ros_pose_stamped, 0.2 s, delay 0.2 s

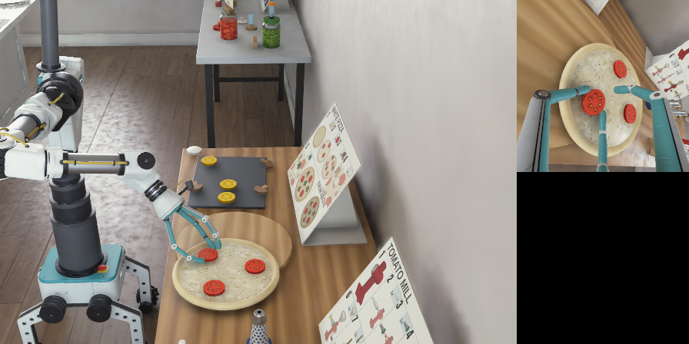R 535 -570 53, 66 -34 -67, -10 -92 37, 55, tips 0 -35 199, 27 16 199, -31 18 199. Base. Camera 608 -1894 1066, 4 86 -50, 100 -4 0
pose: {position: {x: 0.5346, y: -0.5702, z: 0.0535}, orientation: {x: 0.913, y: 0.020, z: 0.357, w: 0.196}}
gripper: {position: 0.0551}
thumb: {thumb_x: 0.0000, thumb_y: -0.0351, thumb_z: 0.1993}
index: {index_x: 0.0270, index_y: 0.0155, index_z: 0.1987}
middle: {middle_x: -0.0310, middle_y: 0.0177, middle_z: 0.1995}
base: {forward: 0.0000, left: 0.0000, turn_left: 0.000}

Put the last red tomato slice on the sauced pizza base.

pose: {position: {x: 0.5370, y: -0.5708, z: 0.0542}, orientation: {x: 0.914, y: 0.020, z: 0.356, w: 0.195}}
gripper: {position: 0.0607}
thumb: {thumb_x: 0.0000, thumb_y: -0.0377, thumb_z: 0.1993}
index: {index_x: 0.0295, index_y: 0.0171, index_z: 0.1987}
middle: {middle_x: -0.0334, middle_y: 0.0193, middle_z: 0.1995}
base: {forward: 0.0001, left: -0.0001, turn_left: 0.000}
